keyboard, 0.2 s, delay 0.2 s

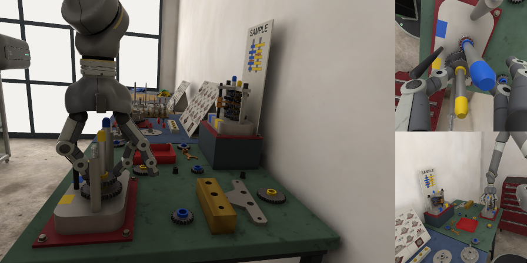R -174 198 433, 1 100 0, 92 -1 40, 32, tips 0 -27 175, 30 95 176, 0 29 178, -30 95 176. Base. Camera 300, 2 25 97, 100 -8 0

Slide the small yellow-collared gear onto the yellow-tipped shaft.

> x15
